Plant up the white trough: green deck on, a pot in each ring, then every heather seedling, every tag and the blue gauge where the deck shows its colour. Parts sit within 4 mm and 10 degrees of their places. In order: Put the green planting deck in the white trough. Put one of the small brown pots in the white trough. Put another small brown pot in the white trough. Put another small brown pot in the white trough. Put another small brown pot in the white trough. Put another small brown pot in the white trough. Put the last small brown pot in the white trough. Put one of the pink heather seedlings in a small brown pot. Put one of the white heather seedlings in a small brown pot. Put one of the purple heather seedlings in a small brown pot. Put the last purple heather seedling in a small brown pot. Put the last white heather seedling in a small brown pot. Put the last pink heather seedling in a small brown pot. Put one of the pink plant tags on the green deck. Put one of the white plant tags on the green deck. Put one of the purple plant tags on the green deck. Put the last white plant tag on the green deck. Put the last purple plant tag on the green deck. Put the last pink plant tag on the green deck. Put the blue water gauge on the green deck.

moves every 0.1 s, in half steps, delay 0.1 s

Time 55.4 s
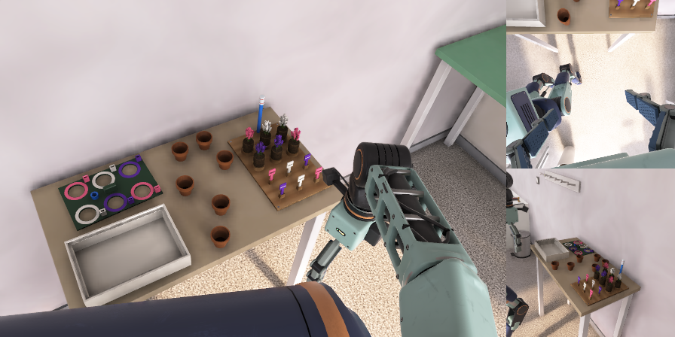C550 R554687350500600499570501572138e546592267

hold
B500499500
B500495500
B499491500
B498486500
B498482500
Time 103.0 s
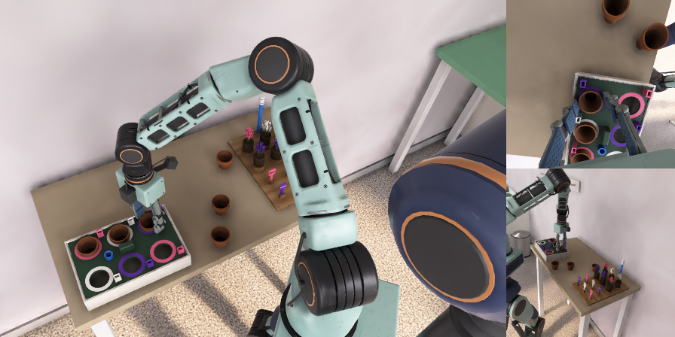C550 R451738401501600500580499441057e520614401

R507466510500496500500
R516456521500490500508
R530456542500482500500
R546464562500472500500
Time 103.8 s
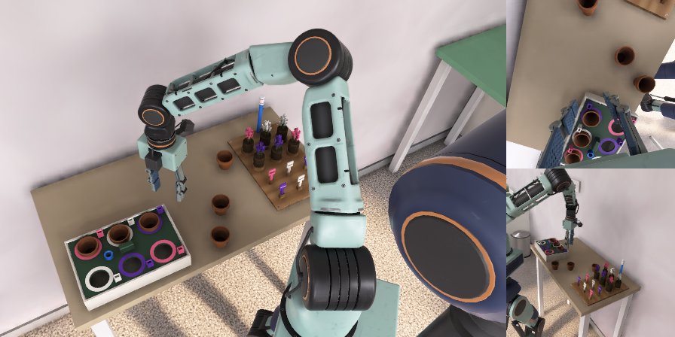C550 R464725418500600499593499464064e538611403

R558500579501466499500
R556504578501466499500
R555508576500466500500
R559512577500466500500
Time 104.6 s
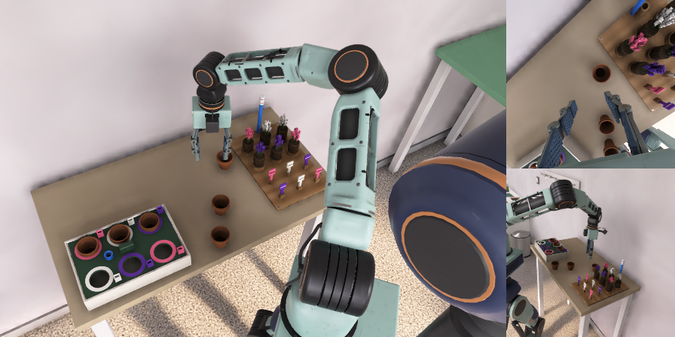C550 R489728452500600498599500515065e558625410

R531528543501480499500
R519528529500486500500
R512524517
R507518507503498500500
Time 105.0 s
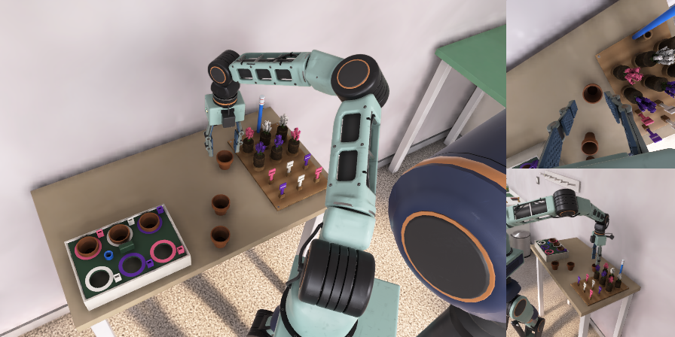C550 R496734461500600498595501530065e561632413

hold
R499504499500500500500
hold
R500500500
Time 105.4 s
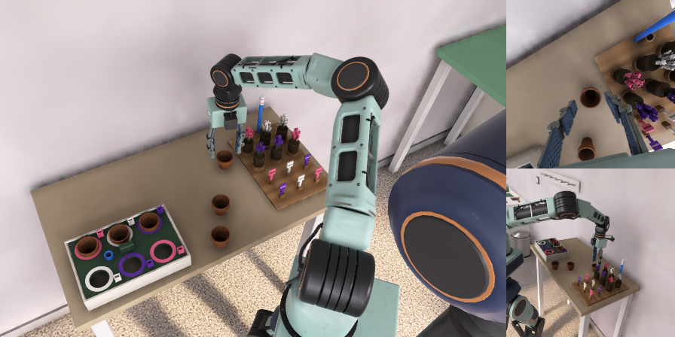C550 R497737462500600499595500531065e561633414

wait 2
R500508500
R500516500
R500520500
R500520500
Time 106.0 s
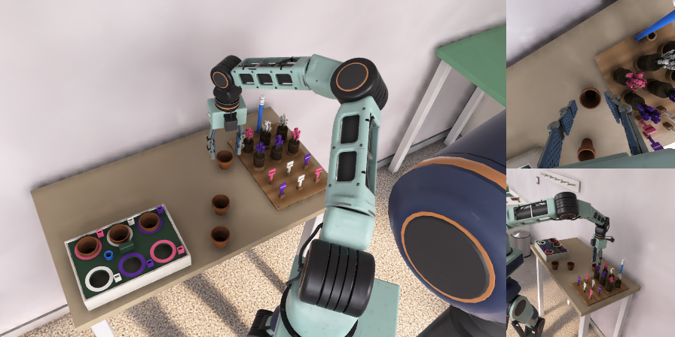C550 R497739462500600499595501531065e561634414

R500516500
R500510500
R500506500
hold
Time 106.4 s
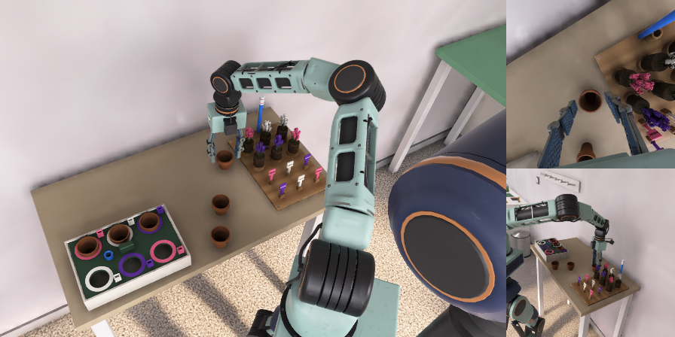C550 R497742462500600499595501531065e560636415

hold
R500500500500500500480
hold
hold
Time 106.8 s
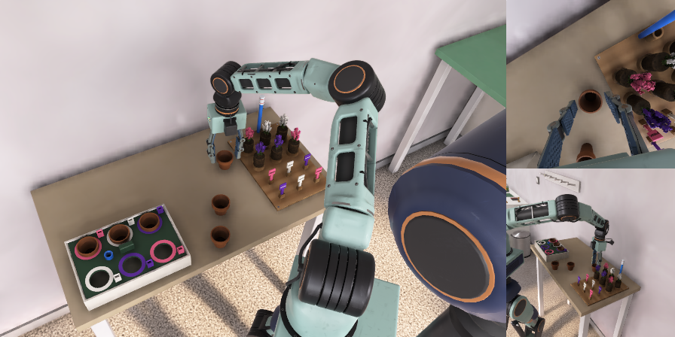C550 R497742462500600499595501531062e560636415

hold
hold
hold
R499490499
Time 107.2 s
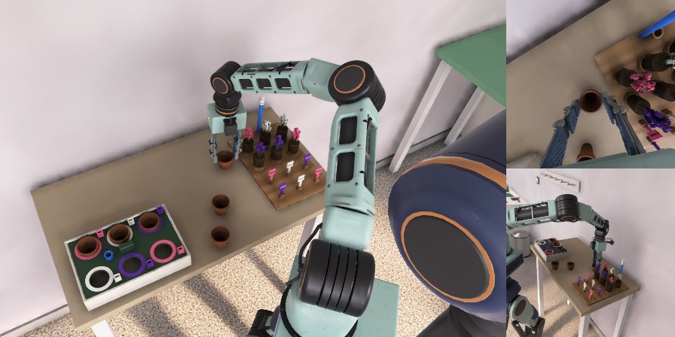C550 R497742462500600499595501531050e560636415

R497480494
R488468481
R479462464500498500500
R467458442501494499500
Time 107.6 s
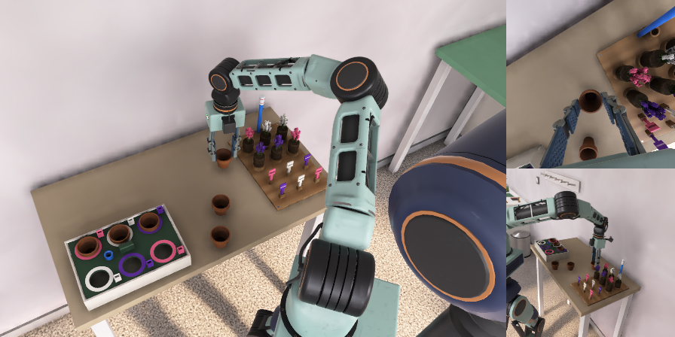C550 R495737459500600499595501531050e561633414

R457458426500494500500
R452462417499494499500
R452466414497494500500
R452470414497494500500
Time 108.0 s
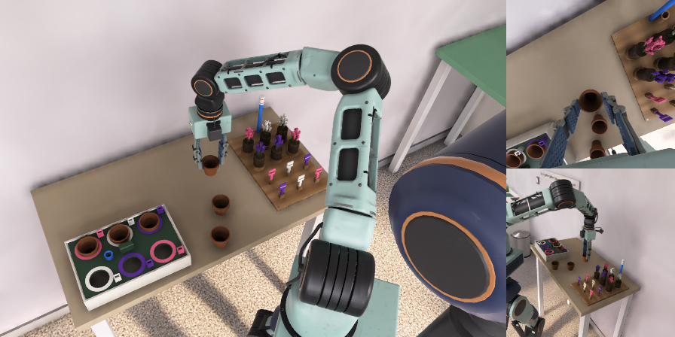C550 R486729443500600500594500535050e558623410

R451472415
R448474412500496500500
R449476411500494500500
R451480412497492500500
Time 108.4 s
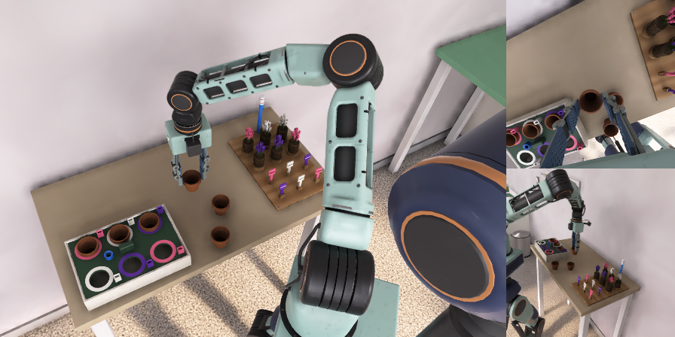C550 R475723424501600501592499539050e552615406

R449482411497494500500
R449484411499494501500e460488490
R449486411500494500500
R451492412500494500500
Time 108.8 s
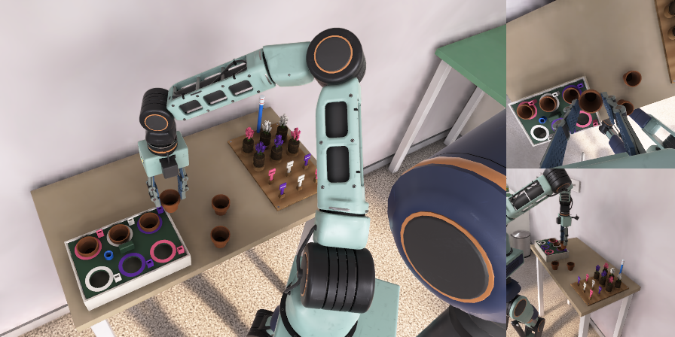C550 R464719404501600500590499543050e543611403

R449494411499494501500
R451500412499494501500
R452506417497494500500
R458516425
